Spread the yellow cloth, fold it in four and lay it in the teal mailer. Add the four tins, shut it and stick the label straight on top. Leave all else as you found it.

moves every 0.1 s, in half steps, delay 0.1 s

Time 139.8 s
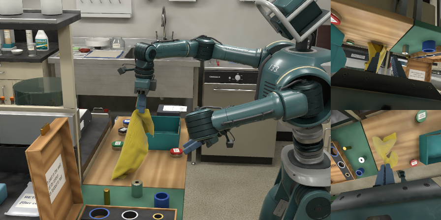C519 R478627611494600501509499600002e534578664 L515659601419559501498499400034e525609536

hold
hold
hold
hold
hold
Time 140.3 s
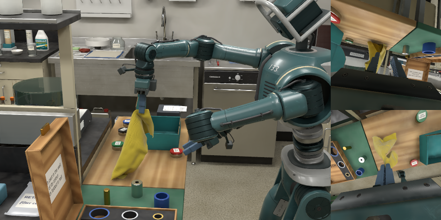C519 R478627611494600501509499600002e534578664 L515659602418557500500500400034e525611538

hold
hold
hold
L476490497503524501505
L450480495504548505500
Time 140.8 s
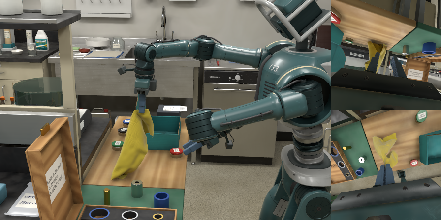C519 R478627611494600501509499600002e534578664 L515659603418557503497500400036e525611538

L441474491505558509500e510422386
L442472495507562508500e526424383
L445472498506562506500e539436389
L446476502506562506500e542452407
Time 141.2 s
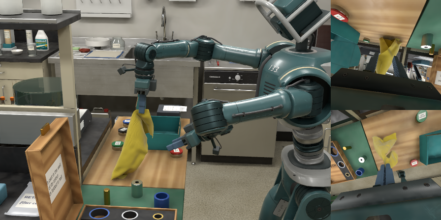C519 R478627611494600501509499600002e534578664 L501653601424552540454502411039e528596515

L450484514507564508500e535474437
L453492525505562509500
L463498530504550505500
L474500531503534503500
